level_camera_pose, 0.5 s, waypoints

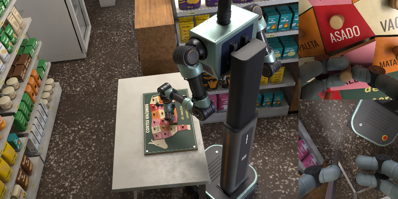R 333 1476 1607, -1 100 -6, -34 -6 -94, 18, tips 0 -18 129, 12 17 131, -12 17 130. L -42 1515 1331, 9 99 -12, 32 8 94, 2, tips 0 11 129, 12 -8 130, -12 -8 130. Base. Camera 2375, -9 70 71, 99 12 0
R583869652499600494466494406018t500500500i500500500m500500500 L490879583509599488532508594002t500500500i500500500m500500500 B500500500

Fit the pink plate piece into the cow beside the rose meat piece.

R583869652499600494467494406018i500500499m500501500 L489881583509599488532508594001t500498499i500502499m500502499 B500499500
